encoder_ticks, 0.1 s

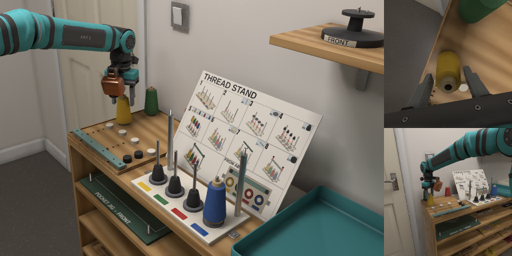R joints -1 10 95 0 75 161, 750 9 94, 0 0 -100, 35 -94 0, 57. Camera -221 -841 648, 77 44 -46, 52 -86 4
2039,2157,3132,2047,2897,3874,57

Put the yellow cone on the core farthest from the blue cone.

2039,2158,3132,2047,2898,3874,38
